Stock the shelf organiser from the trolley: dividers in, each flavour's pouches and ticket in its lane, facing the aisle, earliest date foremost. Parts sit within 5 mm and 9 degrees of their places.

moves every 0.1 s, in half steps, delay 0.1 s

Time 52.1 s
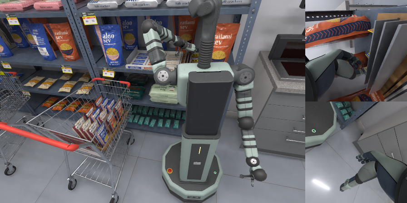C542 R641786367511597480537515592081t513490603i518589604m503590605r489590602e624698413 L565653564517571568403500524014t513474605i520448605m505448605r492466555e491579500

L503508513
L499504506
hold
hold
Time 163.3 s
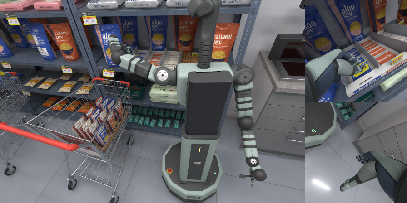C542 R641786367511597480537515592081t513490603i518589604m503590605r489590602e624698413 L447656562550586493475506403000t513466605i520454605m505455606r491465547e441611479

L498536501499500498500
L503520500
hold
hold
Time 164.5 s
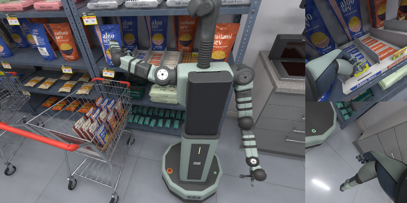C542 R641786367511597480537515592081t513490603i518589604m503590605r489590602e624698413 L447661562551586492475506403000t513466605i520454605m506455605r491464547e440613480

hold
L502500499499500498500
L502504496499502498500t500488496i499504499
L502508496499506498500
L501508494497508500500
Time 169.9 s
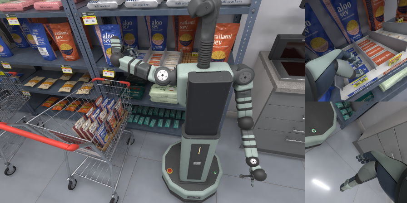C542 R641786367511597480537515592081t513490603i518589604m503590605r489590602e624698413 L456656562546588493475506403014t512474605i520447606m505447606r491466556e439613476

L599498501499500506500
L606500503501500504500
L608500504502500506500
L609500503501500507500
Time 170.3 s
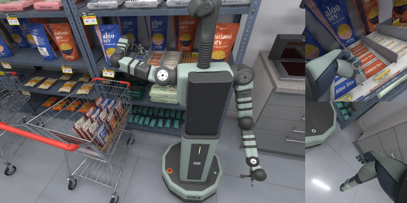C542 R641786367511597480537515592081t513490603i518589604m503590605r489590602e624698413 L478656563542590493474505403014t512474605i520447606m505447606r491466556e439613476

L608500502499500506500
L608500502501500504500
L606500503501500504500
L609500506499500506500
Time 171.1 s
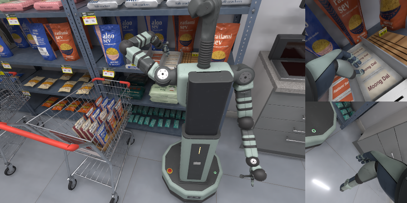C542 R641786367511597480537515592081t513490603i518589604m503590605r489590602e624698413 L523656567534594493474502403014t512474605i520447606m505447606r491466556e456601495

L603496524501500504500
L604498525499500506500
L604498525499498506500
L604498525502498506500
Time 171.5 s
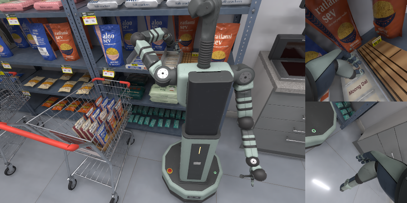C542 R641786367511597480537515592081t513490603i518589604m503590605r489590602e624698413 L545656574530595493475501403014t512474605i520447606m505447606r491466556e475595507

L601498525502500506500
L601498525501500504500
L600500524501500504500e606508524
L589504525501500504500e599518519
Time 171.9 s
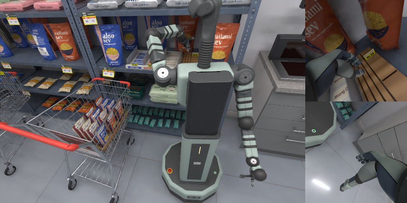C542 R641786367511597480537515592081t513490603i518589604m503590605r489590602e624698413 L567655580526596494475500403014t512474605i520447606m505447606r491466556e498595514

L573510525501500504500
L553514523
L535516520
L518514516500500500500
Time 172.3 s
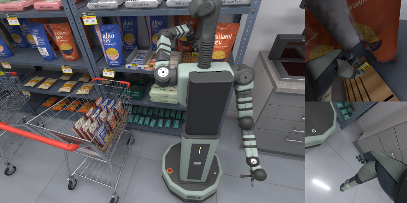C542 R641786367511597480537515592081t513490603i518589604m503590605r489590602e625698413 L580659586524597494475500403014t512474605i520447606m505447606r491466556e514599516

L505512509
L498506504
hold
hold
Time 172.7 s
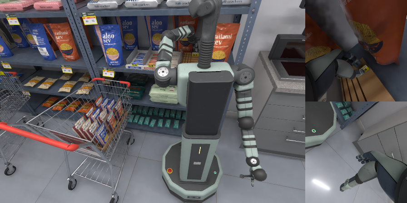C542 R641786367511597480537515592081t513490603i518589604m503590605r489590602e624698413 L581660587524597493475500403014t512474605i520447606m505447606r491466556e516601516

hold
hold
hold
L495498497
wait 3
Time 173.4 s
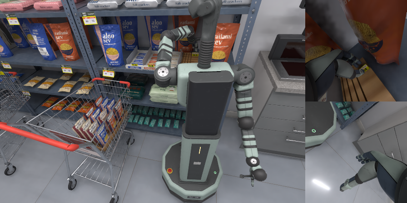C542 R641786367511597480537515592081t513490603i518589604m503590605r489590602e624698413 L580660587524597493475500403014t512474605i520447606m505447606r491466556e516601516

L496502501
L494506505
L492510509501500502500
L490516510500500503500
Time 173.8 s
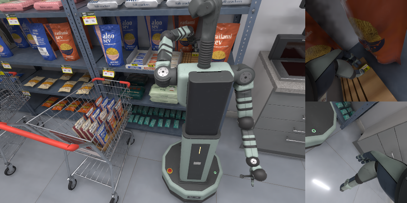C542 R641786367511597480537515592081t513490603i518589604m503590605r489590602e624698413 L579662588523597494475500403014t512474605i520447606m505447606r491466556e516602517

L492520506500500503500
L494522505
L496520501
L497518497
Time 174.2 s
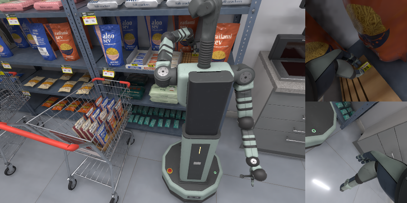C542 R641786367511597480537515592081t513490603i518589604m503590605r489590602e624698413 L578666590522597494475499403014t512474605i520447606m505447606r491466556e517605518

L496514495
L497508497
hold
L499500498
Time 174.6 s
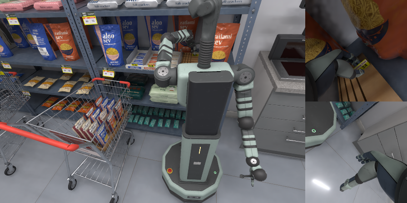C542 R641786367511597480537515592081t513490603i518589604m503590605r489590602e624698413 L578669590522597494475499403014t512474605i520447606m505447606r491466556e516605518

Lt500496500i500503500m500502500
Lt500493500i500506500m500506500
Li500506500
Lt500493499i500507499m500506499
Lt500494499i500506499m500506499
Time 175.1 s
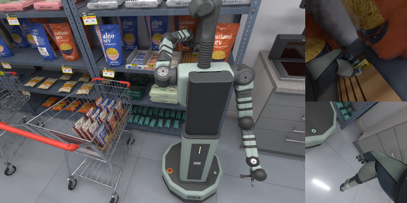C542 R641786367511597480537515592081t513490603i518589604m503590605r489590602e624698413 L578669590522597494475499403003t512468605i520453606m505453606r491466556e516605518

Lt500496499i500502499m500502499
Lt501492497i499503498m500502498r500500499
Lt502487495i498505498m499504498r500500497
Lm499505498
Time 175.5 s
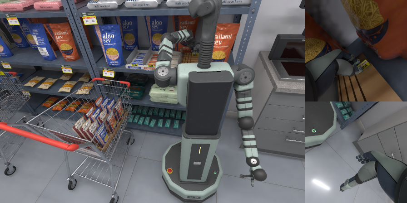C542 R641786367511597480537515592081t513490603i518589604m503590605r489590602e624698413 L578669590522597494475499403000t512466605i520455605m506454605r491466555e516605518

Lt501489496
L497492497i499507497m500505497r500500498
L497482497r500500498
L497466497r500500498
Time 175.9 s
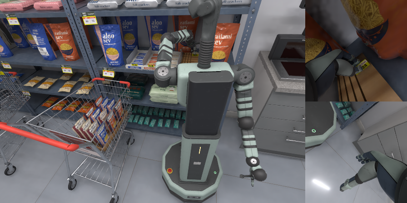C542 R641786367511597480537515592081t513490603i518589604m503590605r489590602e624698413 L578668589522597494475499403000t512466604i520455605m505454605r491466552e516605518

L496452495
L483442486i498505498r500499498
L463438474503498500500
L438442460504500499500
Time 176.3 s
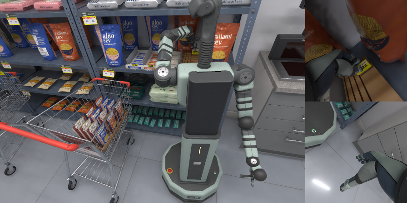C542 R641786367511597480537515592081t513490603i518589604m503590605r489590602e624698413 L576658588522597494475500403000t512466604i520455605m506454605r491465550e511597515

L421452449505500496500r500499498e396460477
L416458442505500496500e388468471
L412460441503500497500e391472463
L413466439503502497500e396480456
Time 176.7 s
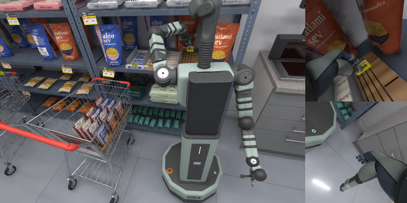C542 R641786367511597480537515592081t513490603i518589604m503590605r489590602e624698413 L560648577524597498475504403000t512466604i520455605m506454605r491464548e488589508

L413478439e401490452
L413496439503500500500e405502451
L413512439e408516452
L413526439
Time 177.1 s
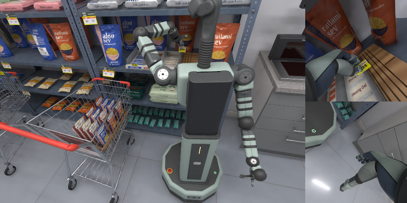C542 R641786367511597480537515592081t513490603i518589604m503590605r489590602e624698413 L542645564525597500475507403000t512466604i520455605m506454605r491464548e468590498

L413532439
L416534440
L422536443
L437540456499500498500
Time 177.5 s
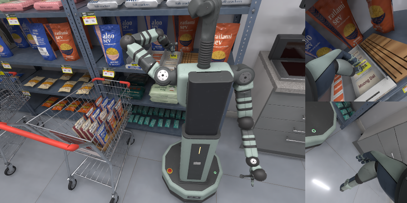C542 R641786367511597480537515592081t513490603i518589604m503590605r489590602e625698413 L524652551526597500475507403000t512466604i520455605m506454605r491464548e450598486

L456542469497500497500
L479536484497500497500
L493526495497500497500
L500514500
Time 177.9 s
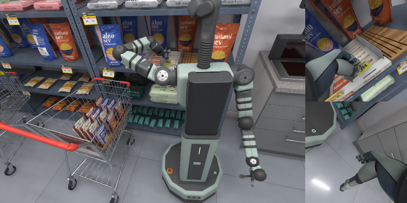C542 R641786367511597480537515592081t513490603i518589604m503590605r489590602e625698413 L516660545528596499475506403000t512466604i520455605m506454605r491464548e443606481

hold
hold
hold
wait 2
L504498502
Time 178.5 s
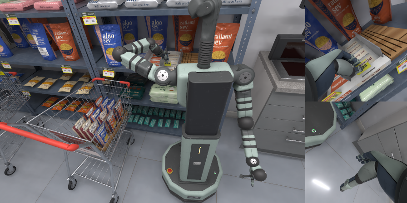C542 R641786367511597480537515592081t513490603i518589604m503590605r489590602e625698413 L516661545528596498475506403000t512466604i520455605m506454605r491464548e443606481

L506500501502500499500
L503500500
hold
hold
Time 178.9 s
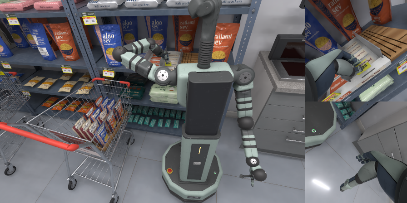C542 R641786367511597480537515592081t513490603i518589604m503590605r489590602e625698413 L517661545529596499475506403000t512466604i520455605m506454605r491464548e443606481

L500500497497500500500
L502502496496498498500
L503504495496496498500
L504508492495496497500
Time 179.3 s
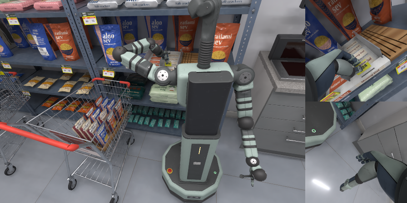C542 R641786367511597480537515592081t513490603i518589604m503590605r489590602e625698413 L517662544530595497477504403000t512466604i520455605m506454605r491464548e443606481

L502506493495496497500
L502504496496498498500
hold
L502500499
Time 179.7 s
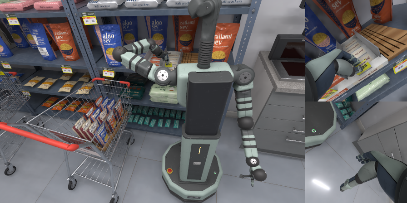C542 R641786367511597480537515592081t513490603i518589604m503590605r489590602e625698413 L517663543531595495478502402000t512466604i520455605m506454605r491464548e443606481

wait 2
L502502499
L503506497
L502508499499500498500
L500508500
L497506500
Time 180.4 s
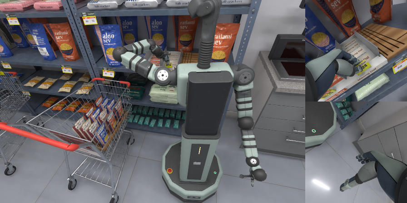C542 R641786367511597480537515592081t513490603i518589604m503590605r489590602e625698413 L517664543532595494478502402000t512466604i520455605m506454605r491464548e443607481

L497506500501500502500
L502508499504500507500
L506510498505500512500
L506512498502500512500
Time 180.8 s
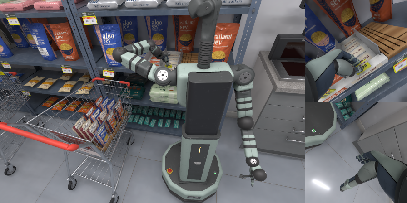C542 R641786367511597480537515592081t513490603i518589604m503590605r489590602e625698413 L517666543529596496478502402000t512466604i520455605m506454605r491464548e444606483

L506514498
hold
L502502499501500502500
hold
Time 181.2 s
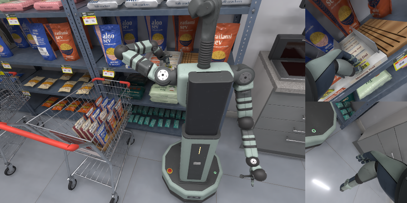C542 R641786367511597480537515592081t513490603i518589604m503590605r489590602e625698413 L518668543525597496478502402000t512466604i520455605m506454605r491464548e445605484

hold
Lt501492497i499504499m499504499r500500499
Lt500497499i500501499m500501499r500500499
Lt500501500i500499500m500499500r500500501
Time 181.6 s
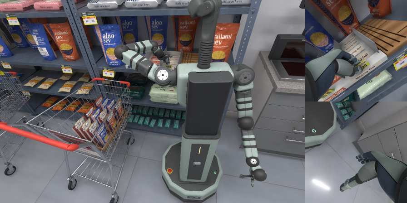C542 R641786367511597480537515592081t513490603i518589604m503590605r489590602e625698413 L518668543524597497478502402000t512466604i520455605m505454605r491464547e446605484

Lr500500501
Lt500501500i500499500m500499500
Lt500501500i500499500m500499500
Lt500503500i500497500m500497500
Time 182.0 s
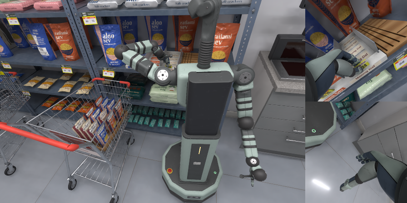C542 R641786367511597480537515592081t513490603i518589604m503590605r489590602e625698413 L518668543524597496478502402002t512468605i520453605m506453605r491464548e446605484

Lt500506500i500495500m500495500r500501502
Lr500501504
Lr500502505
Lt501502500r500501504
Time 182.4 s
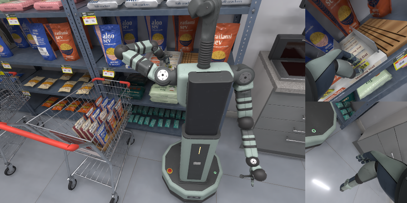C542 R641786367511597480537515592081t513490603i518589604m503590605r489590602e625698413 L518668543524597496478502402012t512473605i520449605m506448605r491465551e446605484

Lr500501504
L499498498
L499492498
L502482499
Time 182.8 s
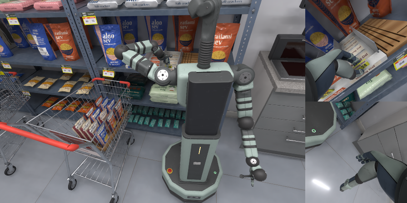C542 R641786367511597480537515592081t513490603i518589604m503590605r489590602e625698413 L518668543524597496478502402013t513474604i520448605m506448605r491466555e445605484

L502466499
L502450499
L502432499502502499500e500482487
L503420497503502500500e501478486
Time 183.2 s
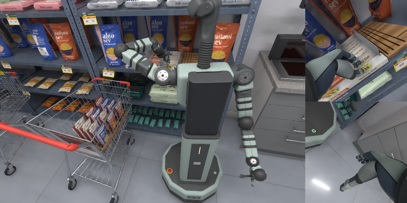C542 R641786367511597480537515592081t513490603i518589604m503590605r489590602e624698413 L518660543525597497478502402013t513474604i520448605m506448605r491466555e446601482

L503418495504504499500
L503422495504504499500
L503438497
L503462497503502500500
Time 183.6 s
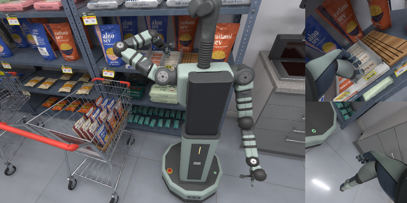C542 R641786367511597480537515592081t513490603i518589604m503590605r489590602e624698413 L518643542526597499475505403013t513474604i520448605m506448605r491466555e447596479

L502482499
L500494500
hold
hold
